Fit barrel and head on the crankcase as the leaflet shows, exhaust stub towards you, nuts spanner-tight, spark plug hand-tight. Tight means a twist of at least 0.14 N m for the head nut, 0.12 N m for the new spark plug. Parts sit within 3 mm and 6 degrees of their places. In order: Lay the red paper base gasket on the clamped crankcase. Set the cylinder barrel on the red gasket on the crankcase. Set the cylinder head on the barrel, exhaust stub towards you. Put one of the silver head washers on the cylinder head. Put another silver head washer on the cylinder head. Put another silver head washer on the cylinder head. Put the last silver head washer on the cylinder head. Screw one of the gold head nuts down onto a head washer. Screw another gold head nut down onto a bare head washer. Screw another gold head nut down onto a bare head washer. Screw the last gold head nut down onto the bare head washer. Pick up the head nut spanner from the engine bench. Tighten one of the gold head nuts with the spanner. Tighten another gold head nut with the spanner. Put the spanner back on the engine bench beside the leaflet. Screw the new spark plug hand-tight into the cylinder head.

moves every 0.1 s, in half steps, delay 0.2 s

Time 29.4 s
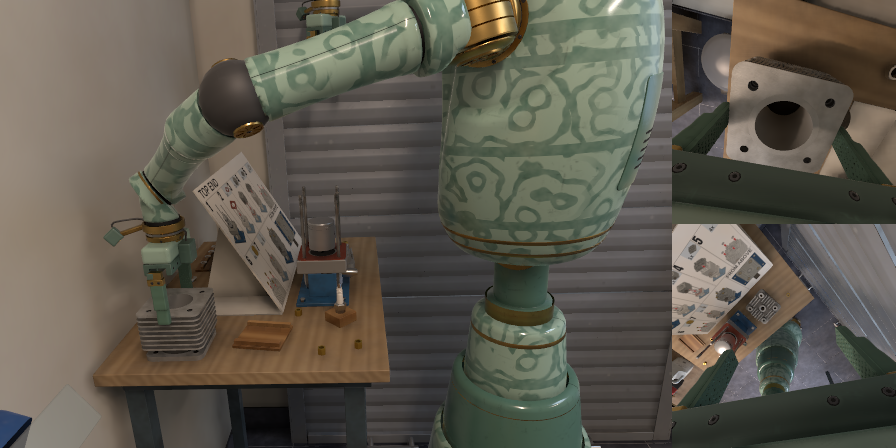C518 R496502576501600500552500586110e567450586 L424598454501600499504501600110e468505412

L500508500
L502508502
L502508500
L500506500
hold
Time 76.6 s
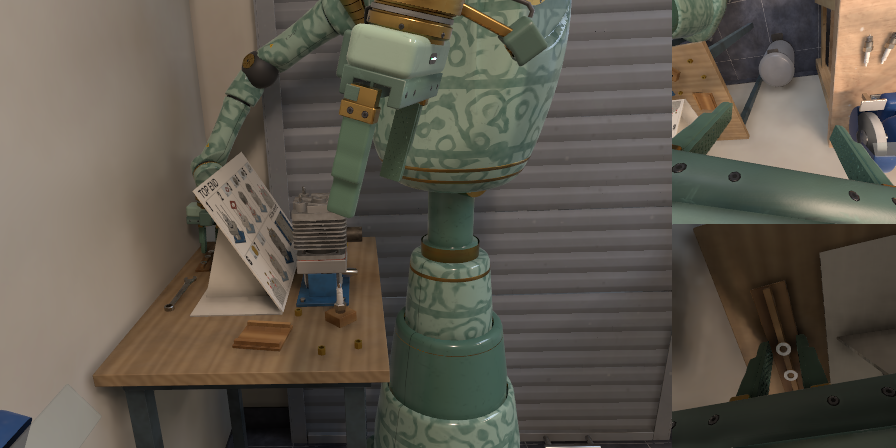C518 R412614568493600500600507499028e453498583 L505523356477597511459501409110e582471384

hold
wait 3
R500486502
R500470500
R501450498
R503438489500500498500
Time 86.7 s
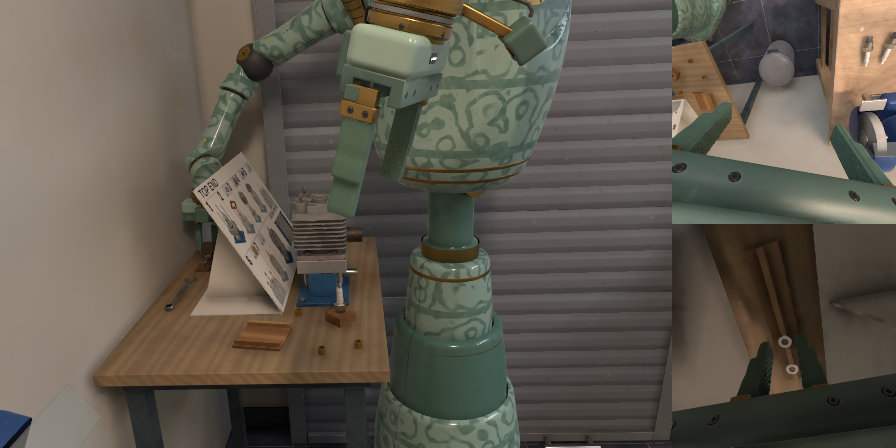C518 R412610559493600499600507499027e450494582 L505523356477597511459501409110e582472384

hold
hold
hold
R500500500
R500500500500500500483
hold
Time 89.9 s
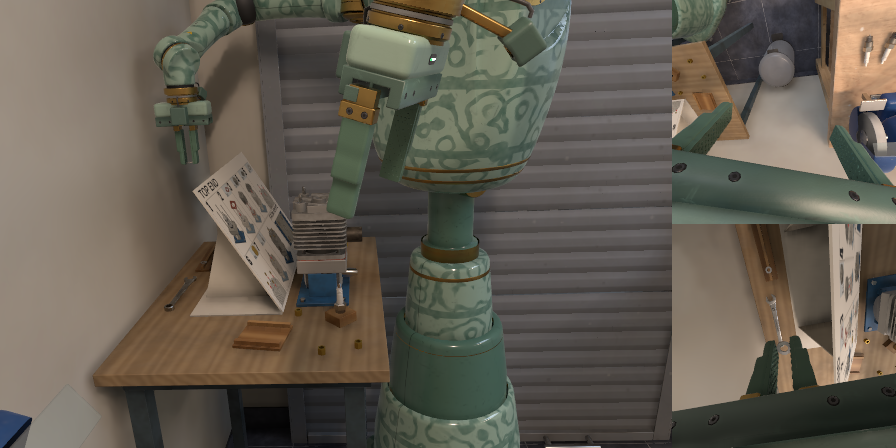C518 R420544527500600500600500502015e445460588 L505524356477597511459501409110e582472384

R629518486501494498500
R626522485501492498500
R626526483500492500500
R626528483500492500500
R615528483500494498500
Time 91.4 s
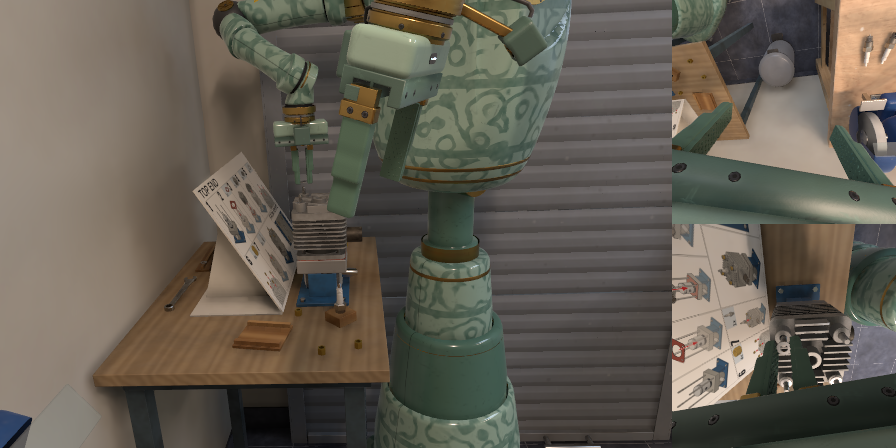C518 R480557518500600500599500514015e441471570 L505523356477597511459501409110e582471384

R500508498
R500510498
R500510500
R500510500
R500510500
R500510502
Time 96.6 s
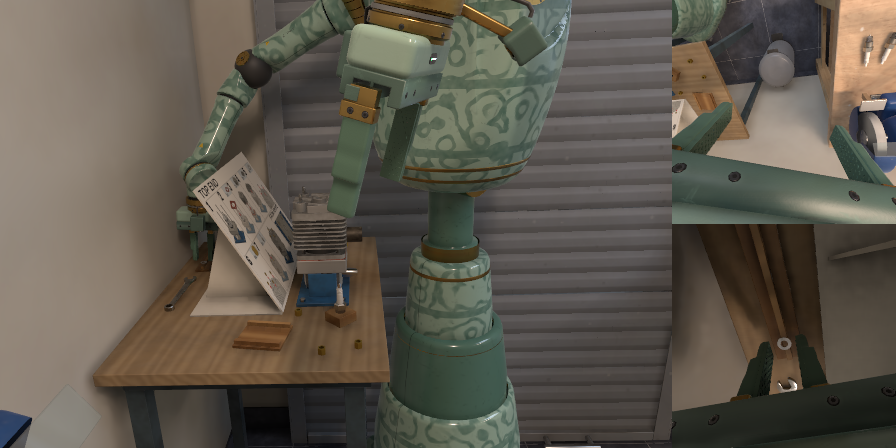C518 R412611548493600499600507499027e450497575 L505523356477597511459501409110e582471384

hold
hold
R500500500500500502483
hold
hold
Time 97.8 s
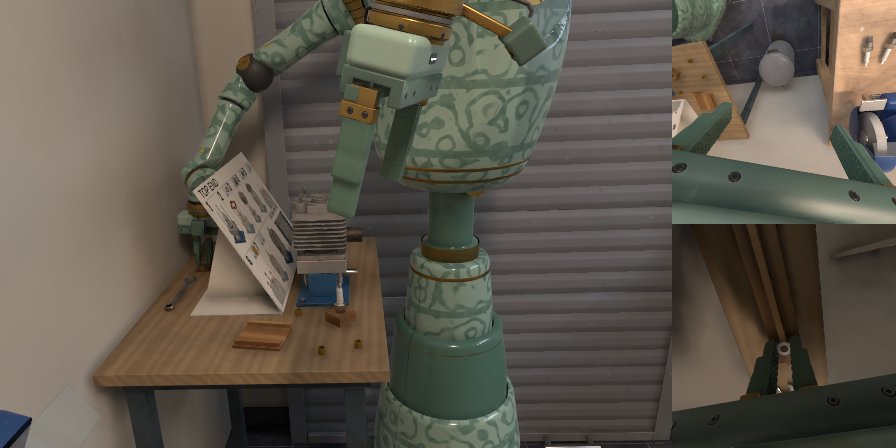C518 R412613548492600499600508500015e451499573 L505523356477597511459501409110e582471384

hold
R500486502
R500470500
R500450498
R502434493500500498500e480442528
R505420480500500494500e479436522
R506408467499500490500
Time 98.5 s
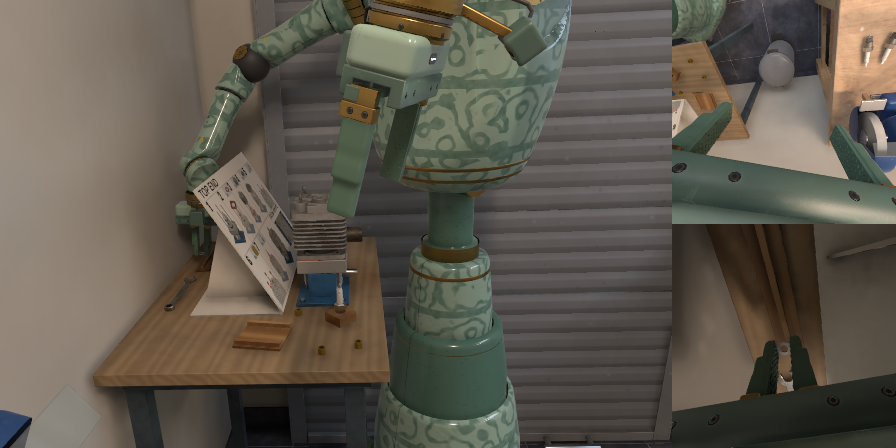C518 R412605548492600499600508500015e449494577 L505523356477597511459501409110e582471384

R506402459499500490500
R508398457501500489500
R504394460502500491500
R503390462
R501388463
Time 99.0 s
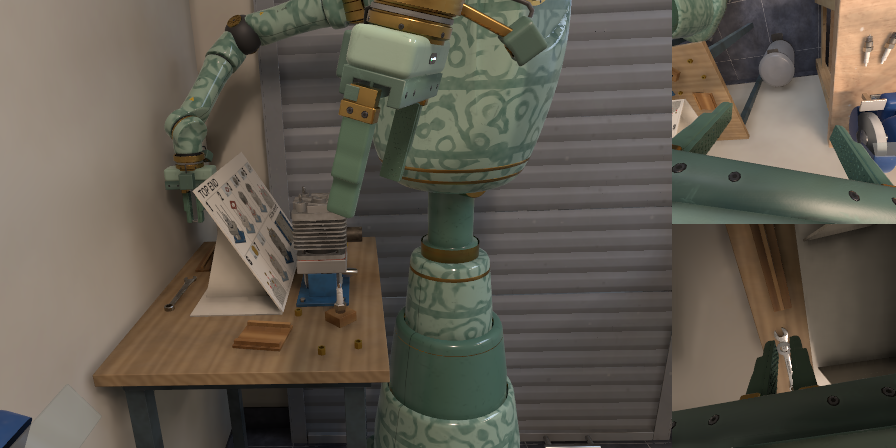C518 R413580539499600500600501500015e444477582 L505523356477597511459501409110e582472384

R499388463500500498500
R499392465
R498402469e497452497
R498424476
R500446484
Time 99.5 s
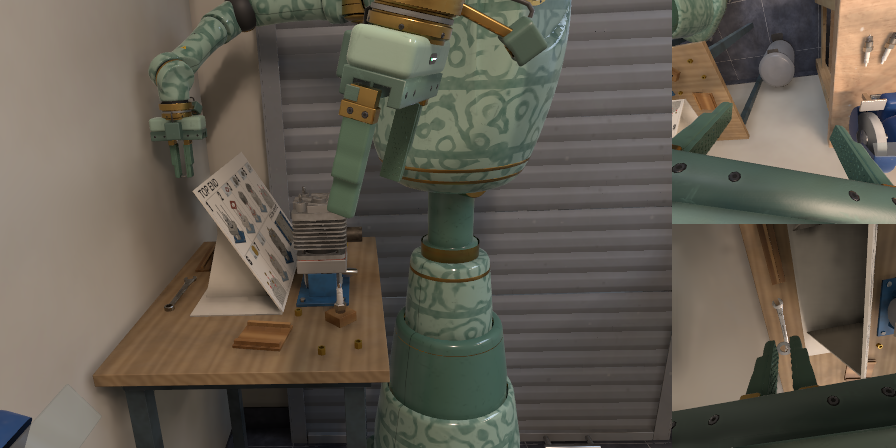C518 R413551529500600499600500500015e444463586 L505523356477597511459501409110e582472384

R502472491
hold
hold
hold
hold
R500500498 B500500499
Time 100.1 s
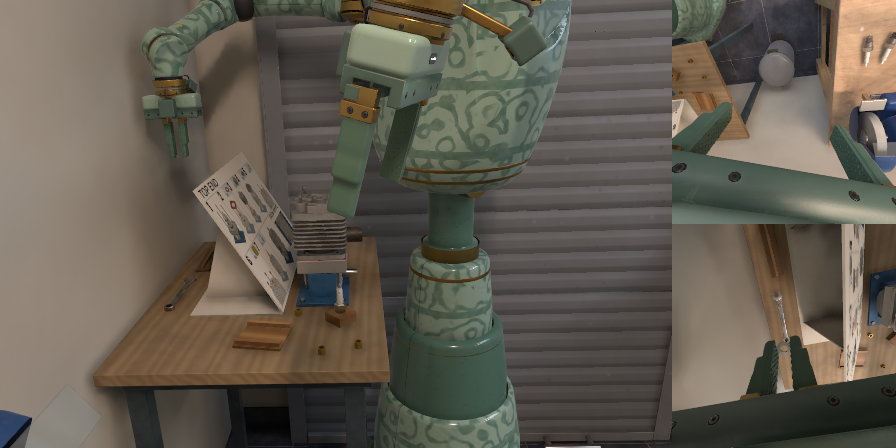C518 R413541526500600500600500500015e444457585 L505523356477597511459501409110e582472384

R500500494500498500500 B500500497
R499498490 B500500495
R498498486500496500500 B500500493
R499500482500496500500 B500500491
R498500478500496500500 B500500489
R499500473500494500500 B500500487
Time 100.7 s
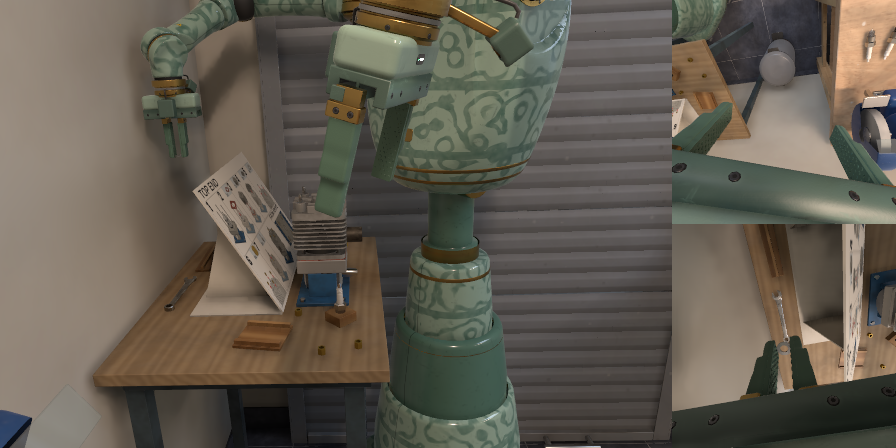C518 R413541526501600500600499500015e444457585 L503523357477597512458501409110e580472383

R499500469500494500500 B500500485
R499498467498494501500 B500500483
R498498465498494501500 B500500482
R498498463500492500500 B500500481
R497500459500492500500 B500500480
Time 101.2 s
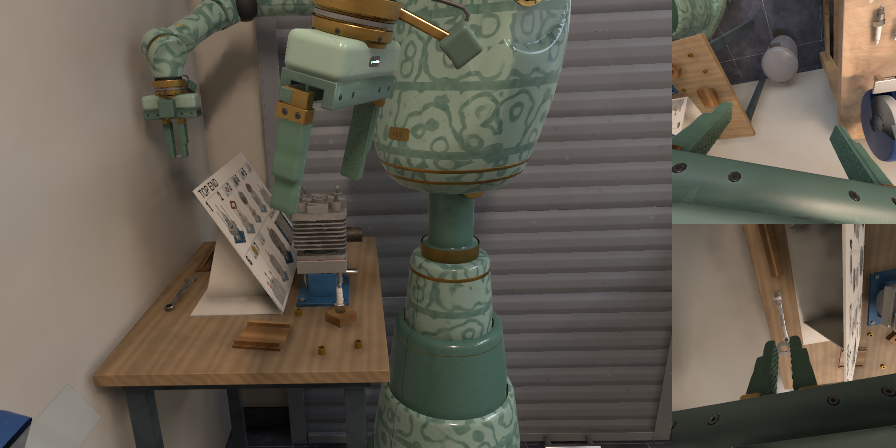C518 R413541526501600500600499500015e446458584 L494523360478597513453501412110e573472382

R497500456500492500500 B500500479
R498498456500490500500 B500500478
R499498453499490503500 B500500477
R498498453499492503500 B500500476
R497500453500490500500 B500500476
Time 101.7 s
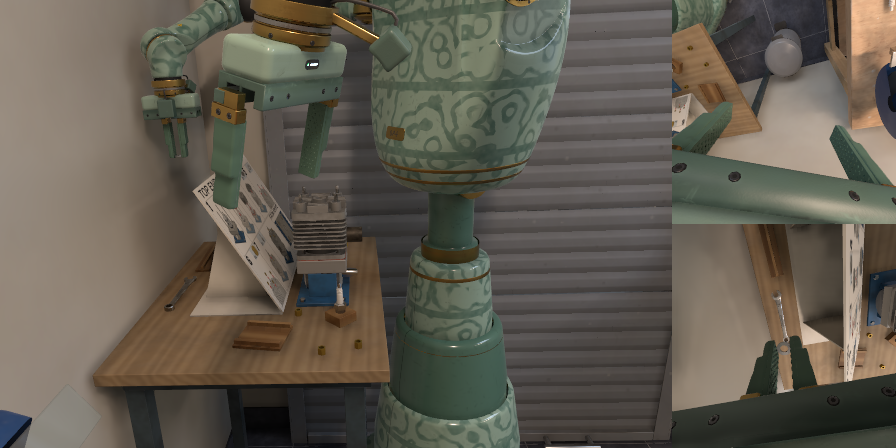C518 R413541526501600500600499500015e448458582 L482523365479597515446501416110e563472382

R497500451500490500500 B500500476
R498500450500490500500 B500500476
R498498452500490500500 B500500476
R498498454500492500500 B500500476
R498498455498492501500 B500500477
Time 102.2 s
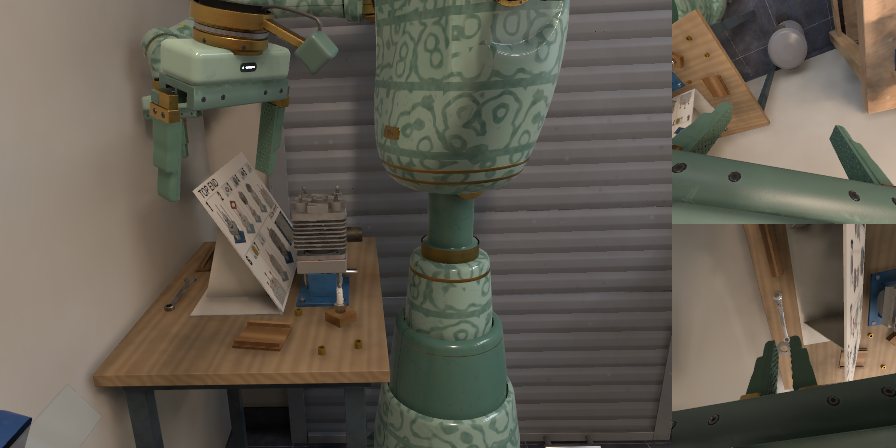C518 R413542526501600500600499500015e452459581 L469523373480597517438501421110e551472382

R499500457498490501500 B500500478
R497500460500492500500 B500500480
R498498459500492500500 B500500480
R499498461500492500500 B500500481
R499498465500494500500 B500500483
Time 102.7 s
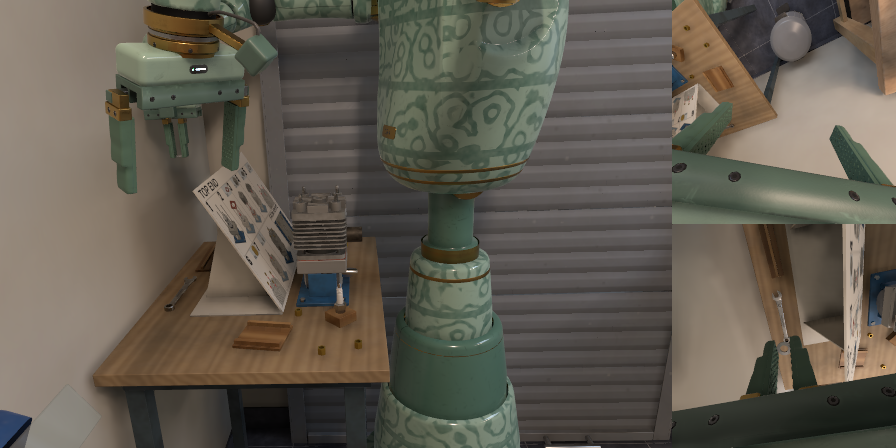C518 R413542526501600500600499500015e456461579 L457523381482597518432501427110e540472383

R497498471500494500500 B500500485
R499500474500494500500 B500500486
R501500477498496501500 B500500488
R500498480500496503500 B500500490
R498498484501496502500 B500500491
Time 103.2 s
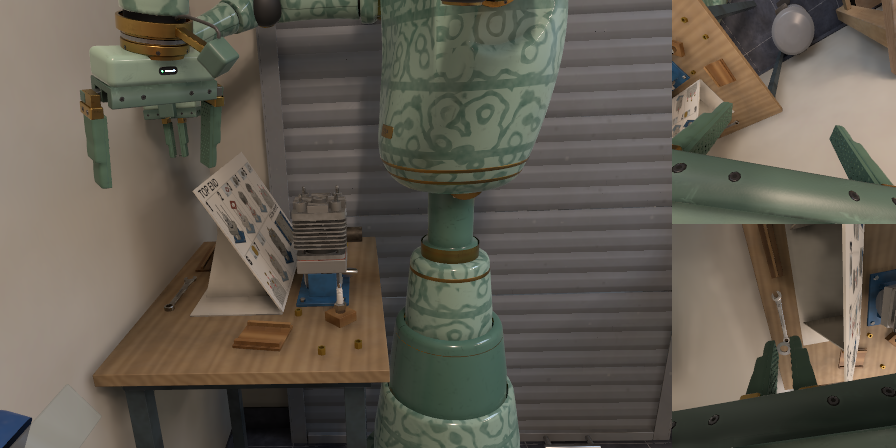C518 R413541526501600500600499500015e459462576 L450523387483597519428501431110e531472384

R499500488 B500500493
R501500492 B500500496
hold
hold
R504500499500498500500
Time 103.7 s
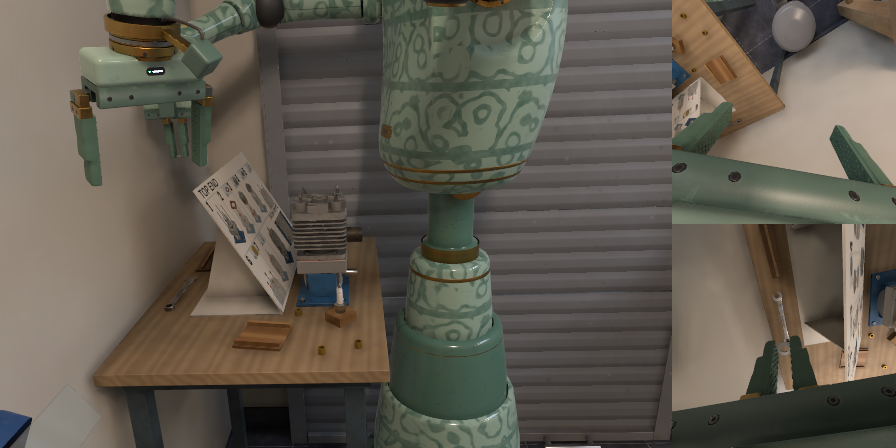C518 R413542526500600500600500499015e461462575 L446523390483597520426501433110e528472385

R522502498500492500500
R545504496500484500500
R571508493500472500500
R594512491500464500500
R611514487499456498500
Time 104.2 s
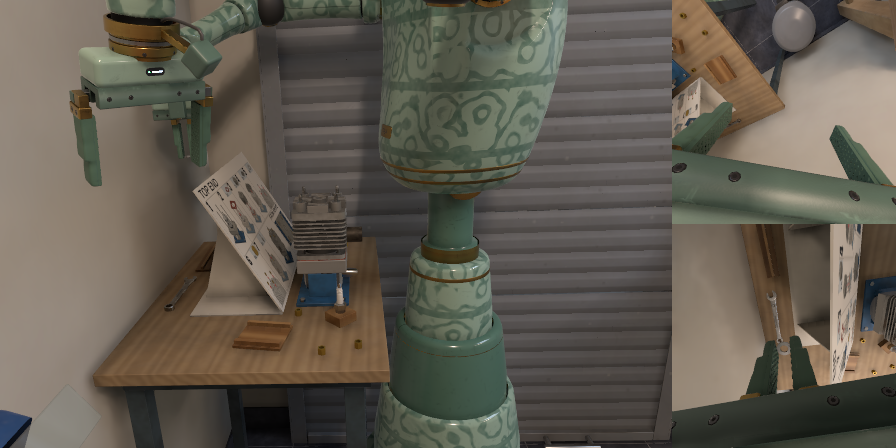C518 R419542526500600500600500508015e461461578 L446523390483597520426501433110e528472385

R623514486500452497500
R624516487502452499500
R626516486502450499500
R625516484500450497500
R627516485500450497500
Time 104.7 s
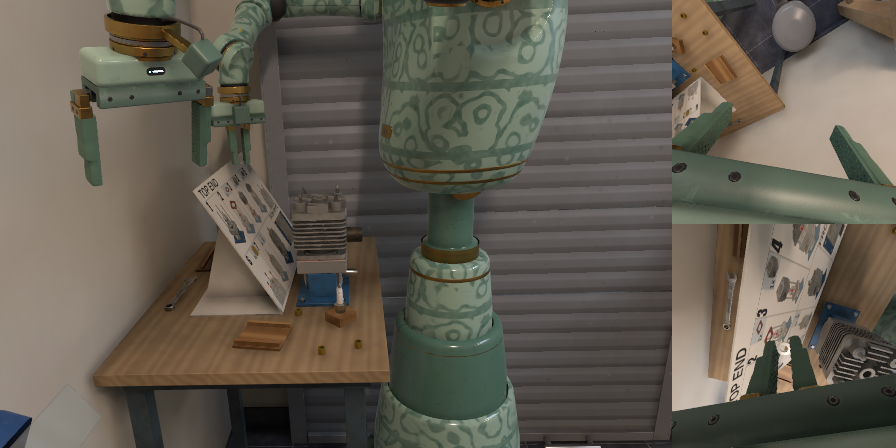C518 R450546522499600500587501549015e462458586 L447523390483597520426501433110e528472385

R626516486502450499500
R625516484500450500500
R617516485499454498500
R605518489500458497500
R577526491502470499500
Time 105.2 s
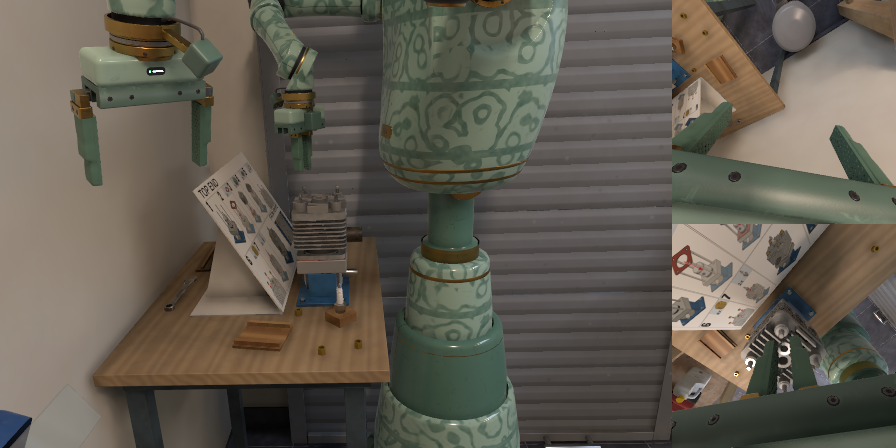C518 R484551518500600500556500583015e461459578 L447523390483597520426501433110e528472385

R544530494500482500500
R522520498
R506506501
hold
hold
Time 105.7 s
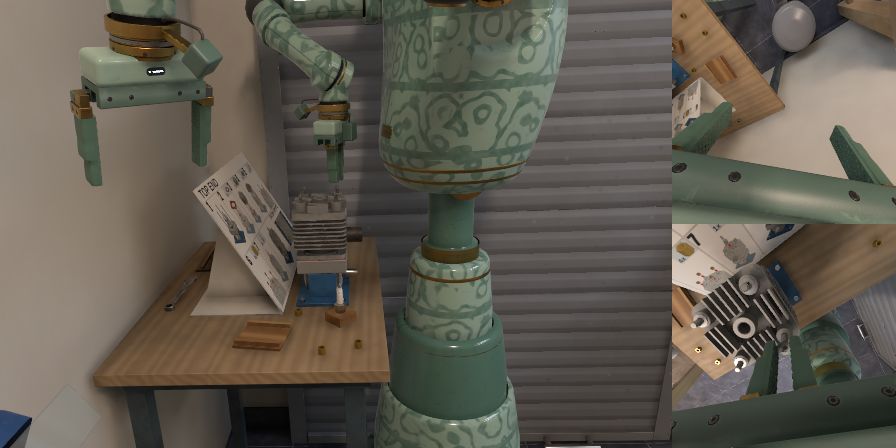C518 R498556517500600500538500592015e461465567 L447523390483597520426501433110e528472385

R500500500
R500504500
R500508500
R500510500
R500512500
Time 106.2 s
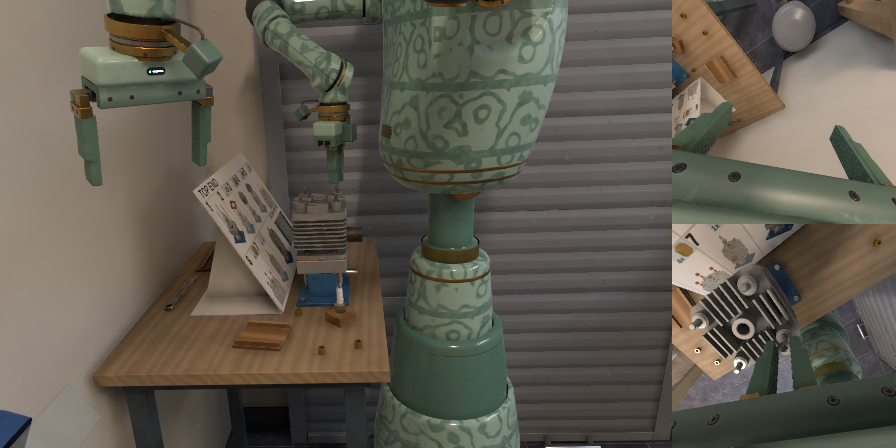C518 R498557517500600500539499592015e461465567 L447523390483597520426501433110e528472385

R500512500
R502510499
R503510500
R500510500
R500510500
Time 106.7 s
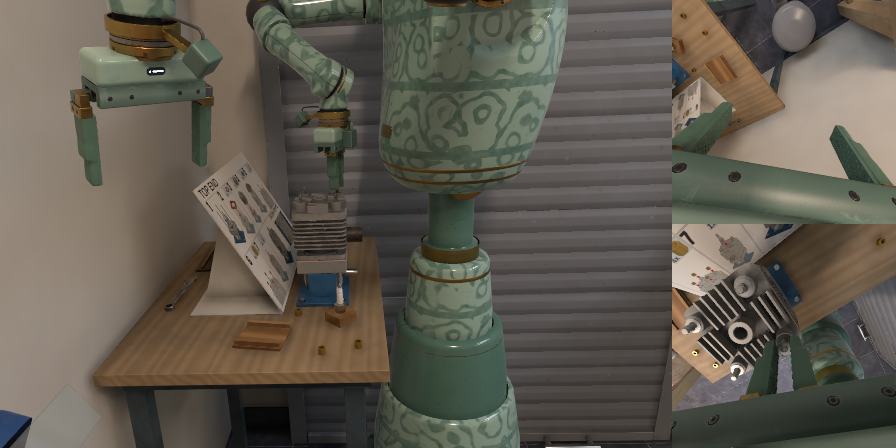C518 R498560517500600501539499592015e461467566 L447523390483597520426501433110e528472385

R500510500
hold
hold
hold
R501500502500500500510 L509510508499494498497
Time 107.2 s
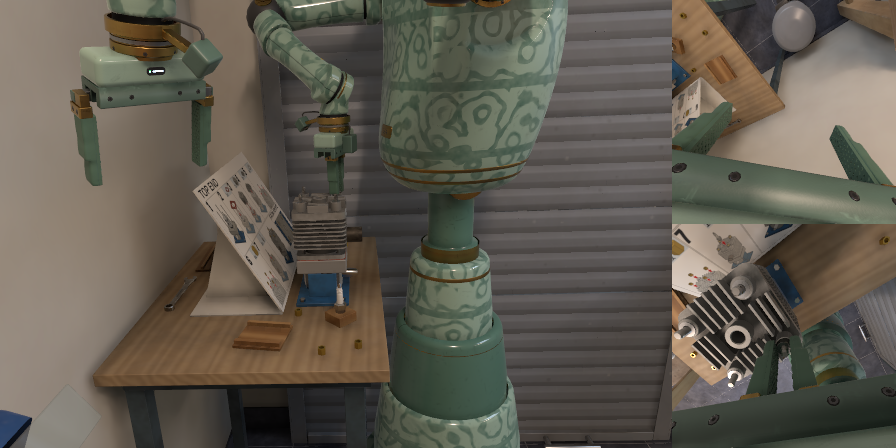C518 R498563517500600500539500592015e461469566 L447523390483597520426501433110e528472385

R500496500500500500509 L519524518499488498490
R498478501 L529540528498482497500
R492460503 L538552536498476497491
R471462512 L548566549496470495500
R449474522 L556576556495464494491
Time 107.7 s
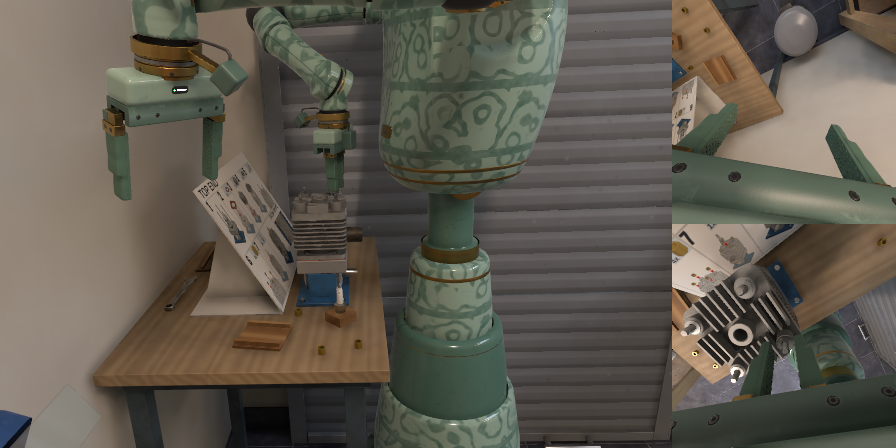C518 R497559517500600500538500592024e461468566 L451530395483597516434501425091e532473383

R436484529 L558580559495462494500
R434486529 L559582560497460492490
R435486527 L558580559498462491500
R434484526500500500500 L561582559498462491491
R434484529 L562582561499460493500
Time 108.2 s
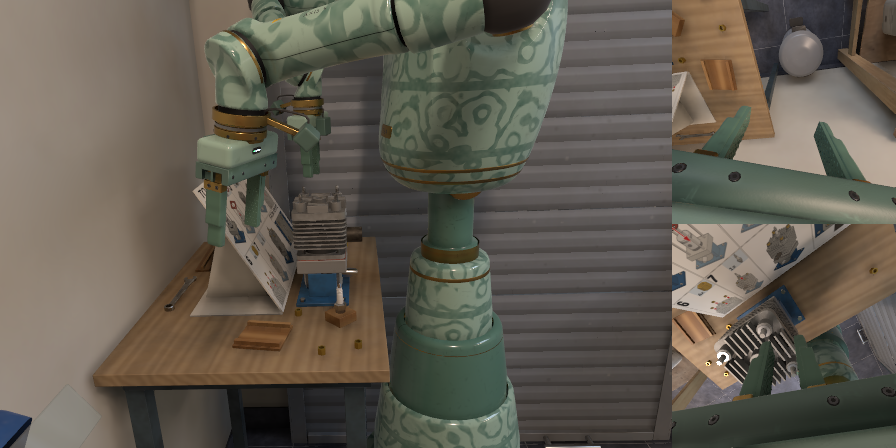C518 R483553523500600500539500592024e461459578 L466551410485599506463500407072e540479381

R434486529 L562582561499460493491
R435486530 L561580559498462491500
R435486527 L559582560498462491490
R435486527 L559580560499460493500
R434486526 L561580559502460493491
